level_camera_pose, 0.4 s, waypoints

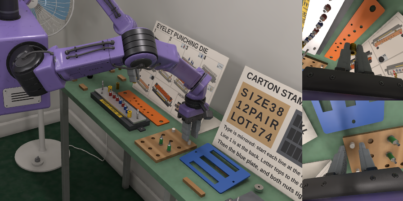R 199 854 1301, 0 100 0, -81 0 -58, 30. L -5 794 1594, 22 97 -12, 48 0 88, 15. Base. Camera 902, 4 49 87, 100 -8 0
R550713575500600500419500442030 L499699649522597488548500588015 B500500500

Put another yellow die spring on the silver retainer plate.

L503700613516597480578500562008
